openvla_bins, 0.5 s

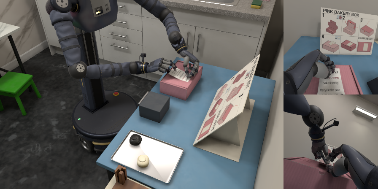R 168 -135 1384, 91 39 12, 31 -48 -82, 16, tips 15 30 124, 23 61 125, 7 63 125, -10 41 60, -22 40 55. L 250 -101 1350, -15 99 -3, -97 -14 22, 0, tips 15 -41 124, 23 -50 125, 6 -49 124, -10 -41 60, -22 -40 55. Base. Camera 890, -3 -77 -64

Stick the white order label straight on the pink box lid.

125 125 126 128 128 128 60 128 127 128 128 128 128 128 128 128 128 129 131 128 129 129 128 128 128 128 128 128 0 128 128 128 128 128 128 128 128 128 128 128 128 128 128 128 128 128 128
